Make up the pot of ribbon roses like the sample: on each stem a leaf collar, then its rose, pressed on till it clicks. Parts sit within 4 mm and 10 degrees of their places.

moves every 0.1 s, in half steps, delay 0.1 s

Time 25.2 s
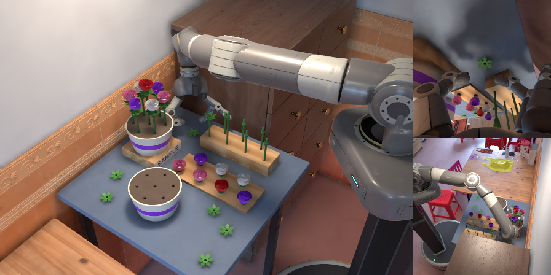C541 R485749560503596473595505530048t500463659i530624658m500535661r470625656e513645492

R501512501503500494500
R504524502506500492500
R504532502506502489500
R504536502505502490500
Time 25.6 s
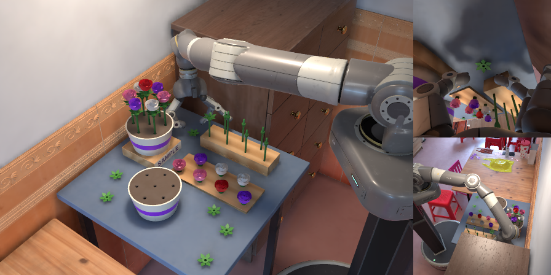C541 R486752560507597475595501531048t500463659i530625657m500535661r470625656e513648492

R503534503503502494500
R501526501
R500516500
R500508500
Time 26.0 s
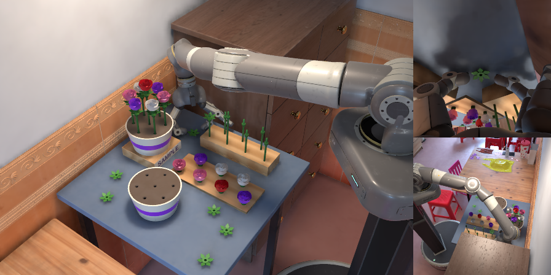C541 R487759561512597477596495529048t500463659i530625657m500535661r470625656e515654493

R500502500
hold
Rt500504499m500496499
Rt500511499m500488499
Rt500511499
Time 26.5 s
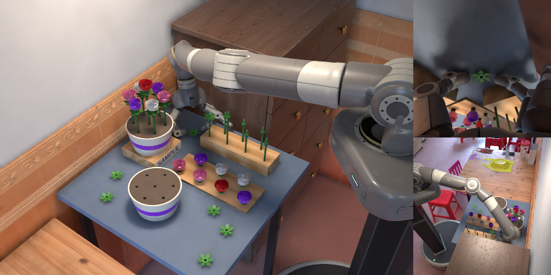C541 R486761561512597477596495529047t500464659i530625657m500534661r470625656e515655494

Rt500510500m500488500
Rt500511500m500489500
Rm500495500
Rt500497498i500499501m500498498r500500501
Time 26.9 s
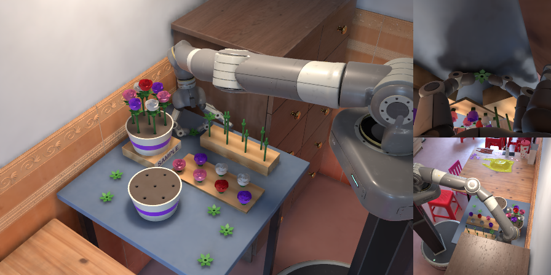C541 R486760561512597477596495529023t500475659i530625657m500522661r470625656e515655494

Rt500497497i500496504m500495496r500498502
Rt500497498i500493506r500494505
Rt500502499i500493506m500494498r500493506
Ri500494505m500495500r500492506
